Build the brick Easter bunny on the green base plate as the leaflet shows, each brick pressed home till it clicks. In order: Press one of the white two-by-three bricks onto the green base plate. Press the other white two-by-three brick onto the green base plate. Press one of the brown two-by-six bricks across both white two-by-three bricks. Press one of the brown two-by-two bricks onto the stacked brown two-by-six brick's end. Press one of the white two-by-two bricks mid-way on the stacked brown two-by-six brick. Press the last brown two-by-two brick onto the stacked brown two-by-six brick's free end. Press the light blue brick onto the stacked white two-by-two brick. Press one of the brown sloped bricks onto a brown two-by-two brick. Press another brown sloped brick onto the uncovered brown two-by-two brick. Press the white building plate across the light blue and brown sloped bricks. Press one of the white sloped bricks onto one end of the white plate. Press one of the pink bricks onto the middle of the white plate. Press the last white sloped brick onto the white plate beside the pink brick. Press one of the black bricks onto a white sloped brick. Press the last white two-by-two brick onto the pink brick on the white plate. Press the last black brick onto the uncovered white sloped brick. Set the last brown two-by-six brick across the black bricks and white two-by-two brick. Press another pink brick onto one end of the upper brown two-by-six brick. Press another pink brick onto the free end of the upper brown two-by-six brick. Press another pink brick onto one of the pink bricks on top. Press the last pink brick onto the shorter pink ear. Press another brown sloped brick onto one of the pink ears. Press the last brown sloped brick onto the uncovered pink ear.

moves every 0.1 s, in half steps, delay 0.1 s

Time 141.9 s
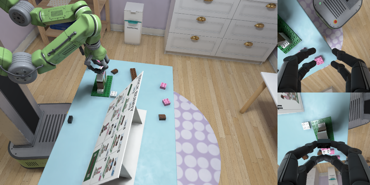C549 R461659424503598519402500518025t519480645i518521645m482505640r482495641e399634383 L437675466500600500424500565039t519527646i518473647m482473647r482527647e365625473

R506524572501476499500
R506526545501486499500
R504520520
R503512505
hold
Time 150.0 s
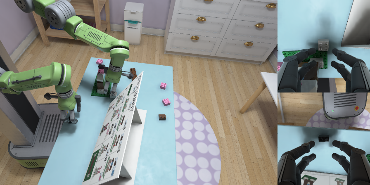C549 R437685367500600500498500600042t518471647i518529647m482529646r482471646e368645375 L475684409480598501491499400039t519527646i518473647m482473647r482527647e425607443

hold
R501502501
hold
hold
L506524500
Re473494503 L506542500e476534503
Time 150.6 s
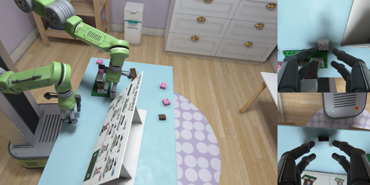C549 R437685367500600500498500600042t518471647i518529647m482529646r482471646e368645375 L475684409480598501491499400039t519527646i518473647m482473647r482527647e424607444

L506548500e476536503
L507542498t500498500i500504499m500503500r500497500
L507530498t500492500i500506499m500505500r500495500
L508518497t500490500i500506500m500505500r500495500
Lt500495500i500505500m500505500r500495500
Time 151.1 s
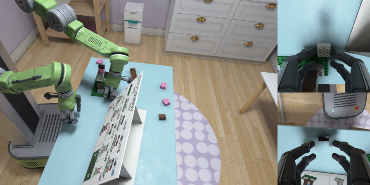C549 R437685367500600500498500600042t518471647i518529647m482529646r482471646e368645375 L474692410480598501491500400031t519523647i518476646m482476647r482524647e425611443

Lt500501500i500499500m500505500r500495500
Lm500505500r500495500
L508504499t500485495i500520493m500517493r500483493
L507484498t500472488i500538482m500533482r500467482
L507460498t500464480i500548470m500541471r500459471
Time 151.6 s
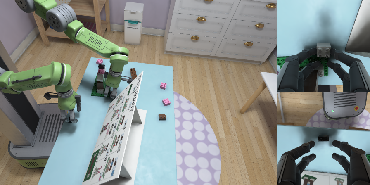C549 R437685367500600500498500600042t518471647i518529647m482529646r482471646e368645375 L474690410480598501491500400026t519519646i518478646m482494641r482506641e425611443

L507432498t500466481i500547471m500528480r500472480
L506412500501500501500t500468483i500545474m500525484r500475484
L506400500501496501500t499470485i500543477m500523487r500477487
L504400501501490501500t499471486i500542478m500522488r500478488
L503422503500468503500t500472486i500541479m500521488r500479488
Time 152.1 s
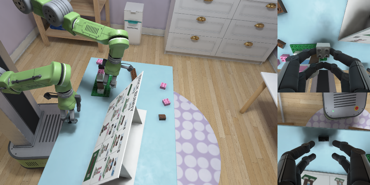C549 R437685367500600500498500600042t518471647i518529647m482529646r482471646e368645375 L474667410481598501494500400025t518518646i518478646m482495641r482505641e422603445

L500450506500446503500t500473487i500539480m500520488r500480488
L498468509500436503500t500474488i500538481m500519489r500481489
L494474510501434501500t500475489i500537483m500518490r500482490
L490480515501432501500t500476489i500536483m500517491r500483491
L485486516499432501500m500516491r500484491
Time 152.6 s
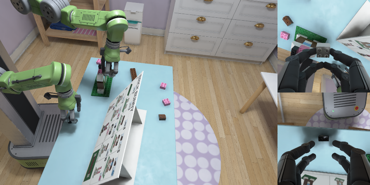C549 R437685367500600500498500600042t518471647i518529647m482529646r482471646e368645375 L472656412483598491548500412025t518519646i518478646m482495641r482505641e417605450

L484494518499434501500t500477490i500534485r500484492
L483500519501434501500m500515492r500485492
L483506519501434501500i500533485
L480510520500434503500m500514492r500486492
L479510521499434501500t500478491i500533486m500514493r500486493
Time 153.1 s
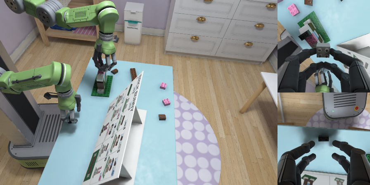C549 R437685367500600500498500600042t518471647i518529647m482529646r482471646e368645375 L467655416491598483587499450025t518519646i518478646m482495641r482505641e409613456

L477512523500436500500
L480520520501444501500
L485524516500456503500i500531486m500513493r500487493
L494518510500476503500t500479491i499530487m500512494r500488494
Lt500480492i499529488m500511495r500489495
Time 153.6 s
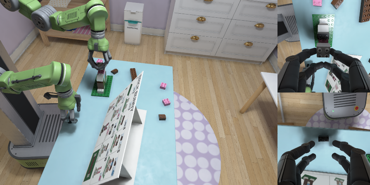C549 R437685367500600500498500600042t518471647i518529647m482529646r482471646e368645375 L461658421500598480600500497025t518519646i518478646m482495642r482505642e399623461

L503506500t500481492i499528488m500510495r500490495
Lt500481493i499528489
Lt500482493i499527490m500509496r500491496
Li499527490
L504506498500500500500i499526490m500508496r500492496
Lt500483493i499525490m500507496r500493496
L504506498t500484494i499524491m500506497r500494497
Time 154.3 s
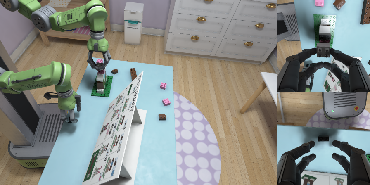C549 R437685367500600500498500600042t518471647i518529647m482529646r482471646e368645375 L461658421499598480600500498026t518519647i518478647m482494642r482506642e398623461

Li499523491
Li499524491
Lt500483494i499524491
L506514500i499524491m500507497r500493497
L507530498
L507536501t500484494i499523491m500506497r500494497
L506526505t500485494i499522492m500505498r500495498
L505516507i499521492m500504498r500496498
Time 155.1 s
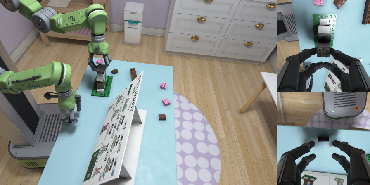C549 R437685367500600500498500600042t518471647i518529647m482529646r482471646e368645375 L461663421499598480600500498026t518519647i518478647m482494642r482506642e398626461

L504514501t500486495i499521493
Li499520493m500503499r500497499
L506508500i499520493
L504506501i499520493
L501506501i499520493
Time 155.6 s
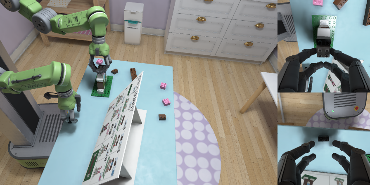C549 R437685367500600500498500600042t518471647i518529647m482529646r482471646e368645375 L461664422499598480600500498026t518519647i518478647m482494642r482507642e398626461

Li498520493
L503506497501500501500t500487495i498519493
L503512497i498519494m500502499r500498499
L503524500500500500500i498519494
L503528503i498519493m500503498r500497498
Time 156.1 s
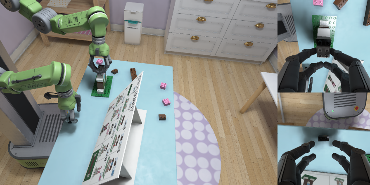C549 R437685367500600500498500600042t518471647i518529647m482529646r482471646e368645375 L461664422499598481600501498026t518519647i518478647m482494642r482507642e398626461

Lt500485495i498522493m500505498r500495498
Lt500484494i498525491m500508496r500492496
Lt500480492i498529488m500512494r500488494
Li498530488
R501514501 L503516500t500490496i499516495m500506497r500494497
R500530500 L503510500500500500500t500501500i500500501m500499500r500501500
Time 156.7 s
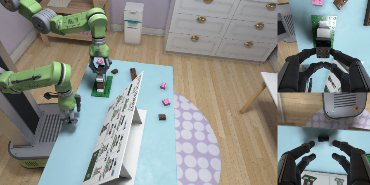C549 R437685367500600500498500600042t518471647i518529647m482529646r482471646e368645375 L461666422500598481600500498025t518519646i518478646m482494642r482506642e397627461

R497540500 L504508498t500501500i500499500
R500540500 L504506498t500501500i500498500m500498500r500502500
R500532500t500505500i500494500m500495500r500505500 Lt500502500m500498500r500502500
R501518501t500511500i500489500m500489500r500510500 L503502500500500500500t500503500i500498500m500497500r500503500
R501508501t500511500i500489500m500489500r500511500 L501488501t500508500i500492500m500485503r500515503
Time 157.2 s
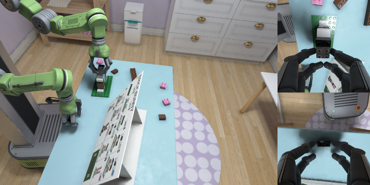C549 R436693367500600500498500600037t518474647i518527647m482527646r482473646e365646376 L461666421500598481600500498031t518522647i518475647m482492642r482508642e397627461

Rt500504499i500493498m500494499r500506499 L501468501m500483504r500517504
Rt500516493i500475489m500478491r500522491 L487454512501500501500i500495500m500484503r500516503
Rt500528485i500459476m500464479r500536479 L459452528506502500500i500501500m500490502r500510502
R503492503500502500500t500534481i500454471m500461474r500539474e473494503 L430466542510504501500i500503500e410464529
R503472505500506500500i500455472m500474482r500526482e475496504 L413486553514504502500e390468539
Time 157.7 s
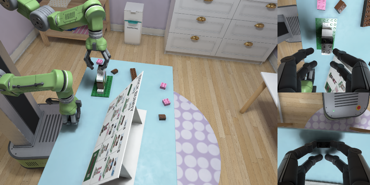C549 R437693367500600500498500600026t518479646i518521646m482505640r482494640e365646376 L457657424500599483600499498045t518529647i518468647m482474646r482526646e394623462

R511454521500518500500t500535481i500453470m500472481r500528482e493492499 L407510559517504502500e385482542
R525446544501536501500 L410534556518506500500m500499500r500501500
R536446559501552501500t500534482 L426558547516506500500
R538454563501562501500 L451584534514504502500
R536460562500564500500 L476588518
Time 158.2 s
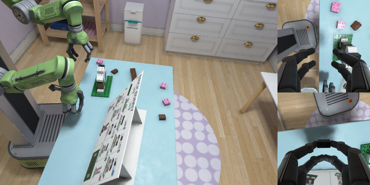C549 R440681375500600500523500597025t518480645i518521646m482505640r482495640e372645374 L434660438501600496600499494043t518529647i518471647m482472646r482529646e371622471

R533462559500564500500 L492574506
R532462558501564501500 L499550501
R530464556501564501500
R533464556500564500500 L501508499
R535462557501564499500
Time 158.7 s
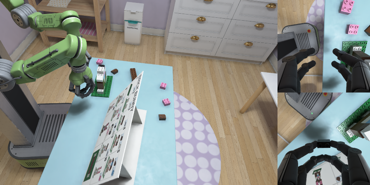C549 R448670390499600500573501569025t518480645i518521646m482505640r482495640e383636376 L430675441500600500600500493043t518529647i518471647m482471646r482529646e366629474

R535462560501566499500
R535460563501566499500
R538462566501562499500
R540466570501556499500
R532486558500542500500
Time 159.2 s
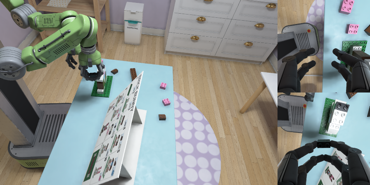C549 R457658406500600500599500517025t518480645i518521646m482505640r482495640e394625381 L430675441500600500600500493043t518529647i518471647m482471646r482529646e366629474

R519518533500522500500e493498505
R509532511e474510493
R504522504e471506490
hold
hold
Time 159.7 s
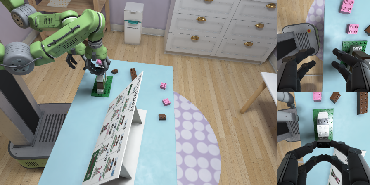C549 R461659414500600499600500498025t518480645i518521646m482505640r482495640e399623385 L430675441500600500600500493043t518529647i518471647m482471646r482529646e366629474

hold
hold
hold
R506506500
hold
hold
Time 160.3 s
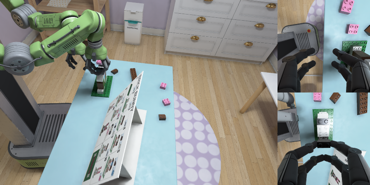C549 R461659414500600500600500498025t518480645i518521646m482505640r482495640e399623385 L430675441500600500600500493043t518529647i518471647m482471646r482529646e366629474

hold
R501524501501500501500
R500540503503498503500e470514489
R500536506e470508489
R503522508
R503516505
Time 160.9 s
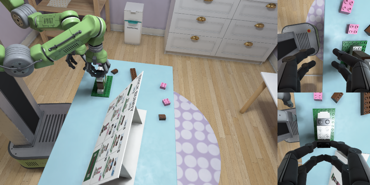C549 R460664415499600501600501499025t518480645i518521646m482505640r482495640e399625384 L430675441500600500600500493043t518529647i518471647m482471646r482529646e366629474

R504512501
hold
R506506502
R503506503
R500506503
